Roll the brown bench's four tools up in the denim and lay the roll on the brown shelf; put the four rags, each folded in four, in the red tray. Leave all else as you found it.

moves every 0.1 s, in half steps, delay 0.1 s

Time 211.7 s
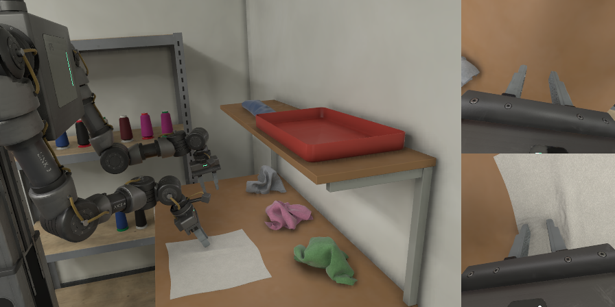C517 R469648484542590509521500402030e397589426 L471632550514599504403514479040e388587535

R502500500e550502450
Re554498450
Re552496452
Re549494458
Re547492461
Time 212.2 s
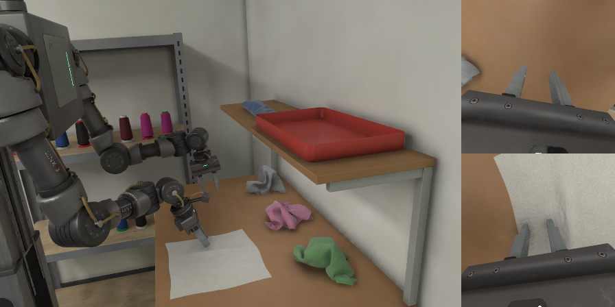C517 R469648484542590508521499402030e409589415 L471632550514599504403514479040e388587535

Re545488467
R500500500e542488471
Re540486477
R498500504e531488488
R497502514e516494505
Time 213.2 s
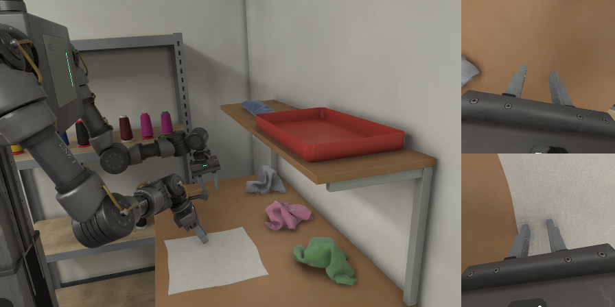C517 R467648491542590509521499402030e424584412 L471632550514599504403514479040e388587535

R489502545
R489502545
R489502543
R487502543
R487502543
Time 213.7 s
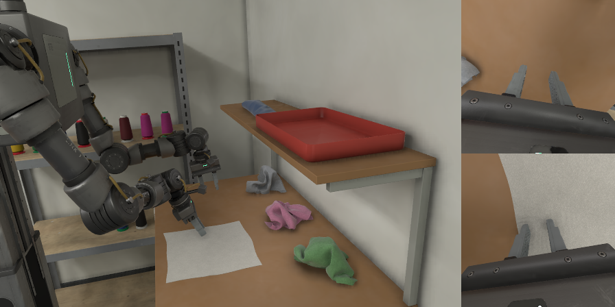C517 R465648502542590509521500402030e424583423 L471632550514599504403514479040e388587535

R487502541
R492502531
R494502520
R497502508
hold
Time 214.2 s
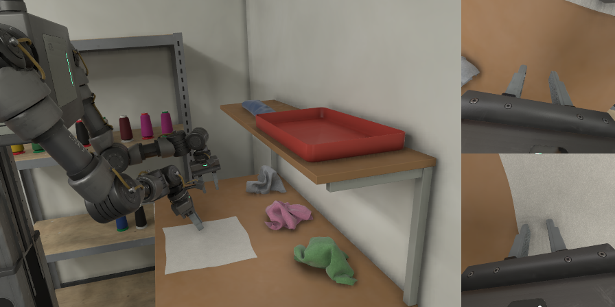C517 R462648511542590509521499402030e422581432 L471632550514599504403514479040e388587535

hold
R500482498 L502500498
R500466494 L504502496
R505464488500498500500 L506504494
R508476481498494500500 L509504493
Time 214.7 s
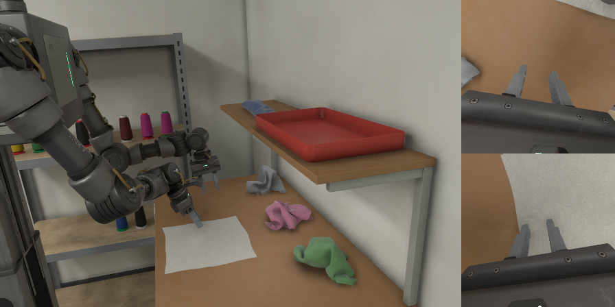C517 R462644511542590509521500402030e423581431 L471632550514599504403514479040e388587535

R512484475494490502500 L511504493
R514488471492486503500 L509504491500500502500
R517490467490480503500 L509504493
R519492465488476503503 L509504491
R521494460488472505500 L509504491500500502500
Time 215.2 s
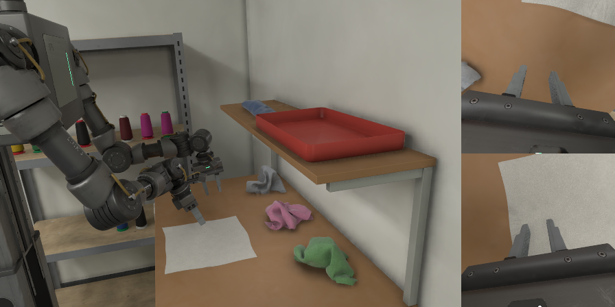C517 R465640504540591508532495405030e425582424 L473633548513599504403513479040e391586536

R523494460486468505500 L509502489
R525496458486466505500 L509502489500500502500
R527496460486466505504 L507504488498500502500
R527498458485466507500 L509504489498500504500
R527498460485464507500 L509504489
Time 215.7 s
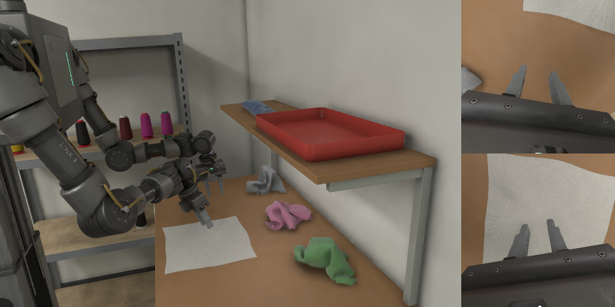C517 R471639493533594507558486419034e423584417 L476634545511599503403512479040e393585536

R527500462487464507500 L511504487500500502500
R527498464488466505500 L511504487500500502500
R527498468490468505500 L511504487500500504500
R524500472490470505500 L511504485
R524502474490472505500 L511504483500500502500
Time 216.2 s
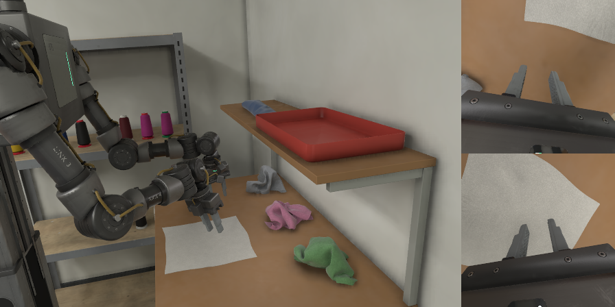C517 R477638485527596506579482441034e422585416 L478635543509600503403509479040e397584536

R524502474490472505503 L512506481500500504500
R526500474491470507500 L512506479498500504500
R528502474491468507500 L514504477498500504500
R528502474492468505500 L514504477500500504500
R528504476494468506500 L514504475500500504500
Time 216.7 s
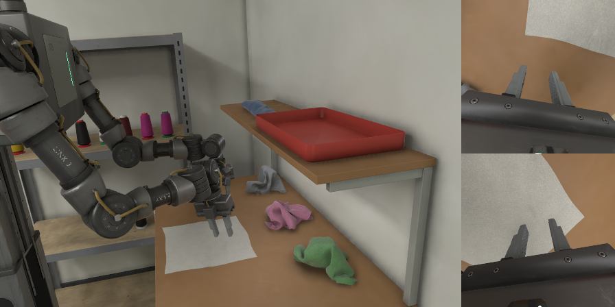C517 R485639477519598504594483469037e424584419 L482637537505600501402506479040e402581535

R530504478493468508500 L516506473498500504500
R530504478493470508500 L516506473498500504500
R530504480493472508500 L516508475
R532506480495474508500e546474504 L516508475500500502497
R533506483495474508500 L516510475500500504497
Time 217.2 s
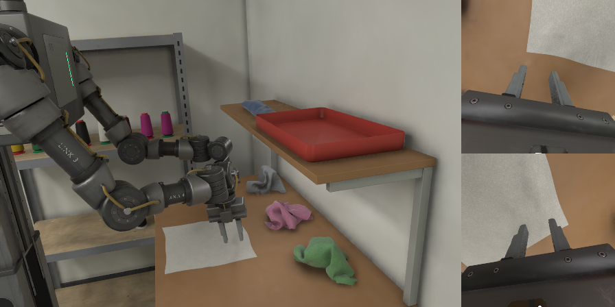C517 R492640471512599502599488497037e432580421 L486638530502600501402502479040e408578533

R533508483495476510500 L518512475
R535514487495478510500 L518518477
R535520489497482510500 L520522479
R531526492497488508500 L515528485
R522528496500494506500 L511530491
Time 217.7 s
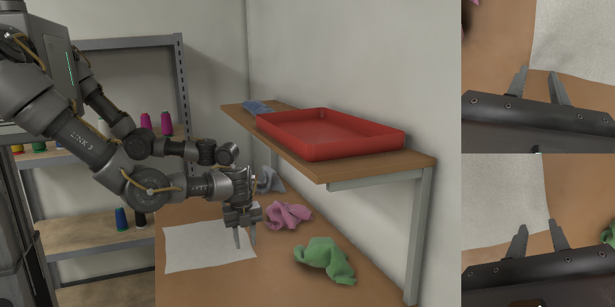C517 R501643467503600500598497518037e446570422 L490643524500600501402500479037e415573531

R512518497500498504500 L506518496
L502506498
hold
hold
hold
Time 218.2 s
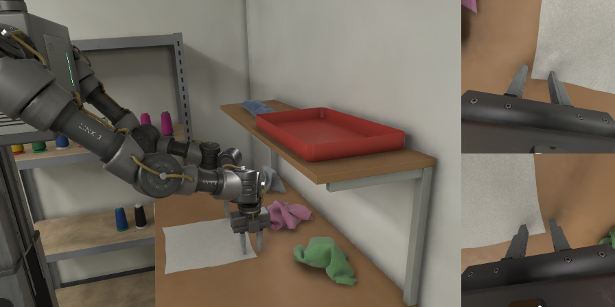C517 R505647466500600500598500521037e451565424 L492647523500600501402500479037e418571531

R500502500 L500502500
R500504500 L500504500
R498506500 L500506500
R498506500 L500506500
R498506498 L500506500
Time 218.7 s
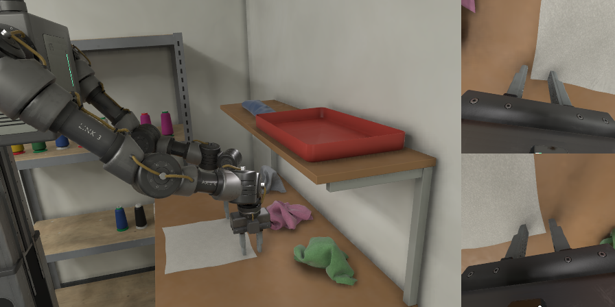C517 R504648466500600500598500521037e451565424 L492648523500600501402500479037e418571531

R498506498 L500506500
R498506498 L500506500
L500504498
R500500500 L500500500
hold
